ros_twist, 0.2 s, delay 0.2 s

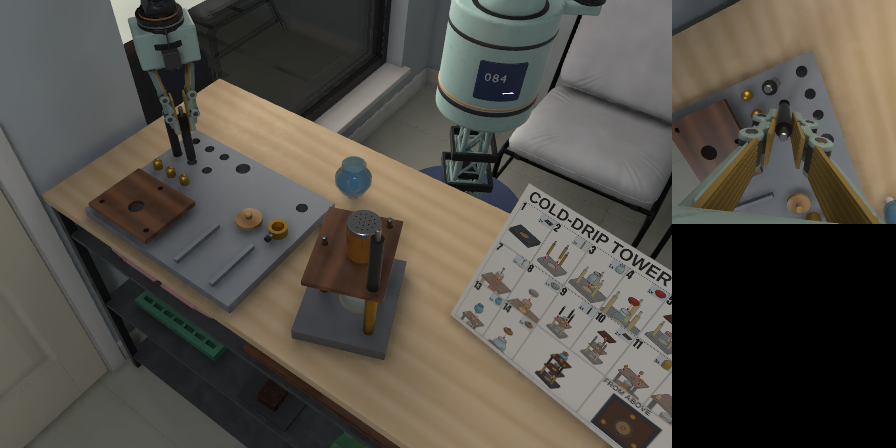R 472 -761 971, 1 -1 -100, -46 89 -1, 20. Base. Camera 1480 -336 1774, -67 -5 -74, -8 100 1

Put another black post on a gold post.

twist: {linear: {x: 0.133, y: 0.212, z: 0.088}, angular: {x: 0.00, y: 0.00, z: 0.00}}
gripper: {position: 0.000}
cmd_vel: {linear: {x: 0.000, y: 0.000}, angular: {z: 0.00}}
